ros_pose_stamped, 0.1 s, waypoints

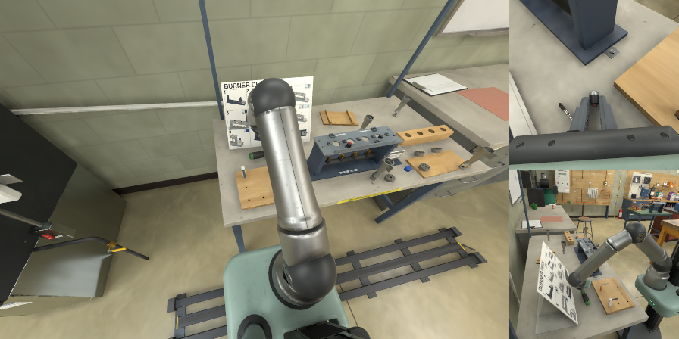R 519 -114 16, -40 -55 -74, -81 59 0, 14. Base. Camera 5 135 635, 59 -12 -80, -20 -98 0
pose: {position: {x: 0.5193, y: -0.1137, z: 0.0160}, orientation: {x: 0.421, y: -0.831, z: 0.164, w: 0.325}}
gripper: {position: 0.0139}
base: {forward: 0.0000, left: 0.0000, turn_left: 0.000}

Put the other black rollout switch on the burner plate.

pose: {position: {x: 0.5188, y: -0.1148, z: 0.0464}, orientation: {x: 0.418, y: -0.833, z: 0.162, w: 0.325}}
gripper: {position: 0.0000}
base: {forward: 0.0000, left: -0.0005, turn_left: 0.000}
